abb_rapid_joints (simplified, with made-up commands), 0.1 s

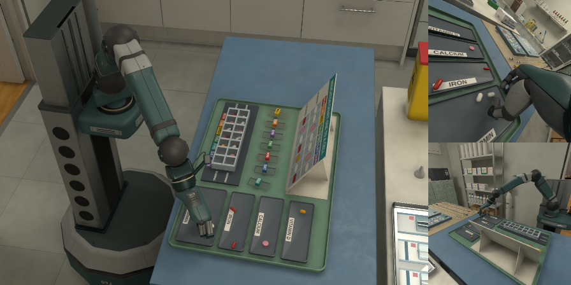R joints 50 32 87 23 6, 499 -492 32, 6 2 -100, 58 -81 2, 15, tips 18 26 106, 18 68 108, 7 44 74. Torso joints 481. Base. Camera 780 -1377 1275, -19 69 -70, 97 23 -3
MoveAbsJ [49.8,31.8,86.6,23.5,5.6], v10, fine, tool0;
g_MoveTo 15.3;
Set_thumb [17.7,25.7,105.9];
Set_index [17.6,68.2,107.5];
Set_middle [6.6,43.8,74.0];
Set_torso [480.7];
Set_base [0.0,0.0,0.0];

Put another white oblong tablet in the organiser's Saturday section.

MoveAbsJ [49.4,32.7,86.4,23.0,3.3], v40, fine, tool0;
g_MoveTo 15.7;
Set_thumb [17.6,25.7,105.8];
Set_index [17.6,68.3,108.0];
Set_middle [6.6,43.8,74.1];
Set_base [0.1,0.0,0.0];
